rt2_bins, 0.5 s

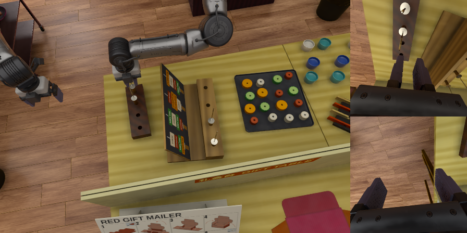R 377 -414 287, 0 0 -100, 0 100 0, 94. L 328 -101 244, 0 0 -100, 0 100 0, 22. Base. Camera 877 36 1047, -41 1 -91, 15 99 -5

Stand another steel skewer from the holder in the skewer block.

0 128 128 128 128 128 128 0 121 115 117 128 128 128 196 128 128 128
